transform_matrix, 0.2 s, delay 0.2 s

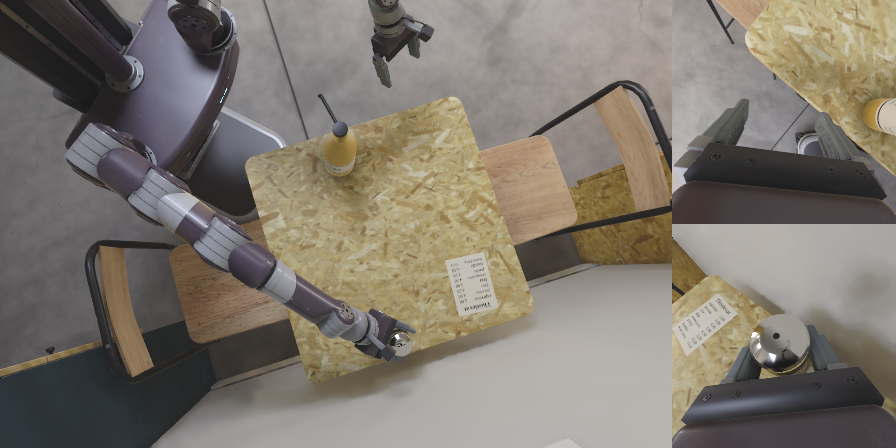R 809 -255 833, 78 5 -62, 5 -100 0, 60. L 500 336 880, 38 -11 -92, -27 -96 1, 94. Camera 592 -178 1855, -5 10 -99, 89 46 0
right matrix: 0.619 0.054 0.784 0.809 0.030 -0.999 0.045 -0.255 0.785 -0.004 -0.619 0.833; gripper: 0.060
left matrix: 0.885 -0.265 0.383 0.500 -0.241 -0.964 -0.112 0.336 0.399 0.007 -0.917 0.880; gripper: 0.094

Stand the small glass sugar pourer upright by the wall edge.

right matrix: 0.619 0.054 0.784 0.809 0.032 -0.999 0.044 -0.254 0.785 -0.002 -0.620 0.831; gripper: 0.094
left matrix: 0.885 -0.265 0.383 0.500 -0.240 -0.964 -0.113 0.336 0.399 0.008 -0.917 0.880
